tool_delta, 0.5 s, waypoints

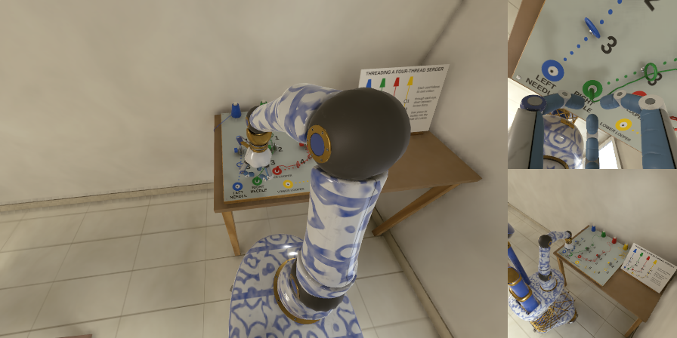R 15 556 417, 0 100 1, 96 0 26, 26, tips 0 -21 132, 18 10 132, -18 10 133. Base. Head -6 51. Camera 1385, 0 78 62, 100 0 0

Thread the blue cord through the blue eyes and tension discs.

R502500430500500500499t500499500i500499500m500500500 B500500500 E501500
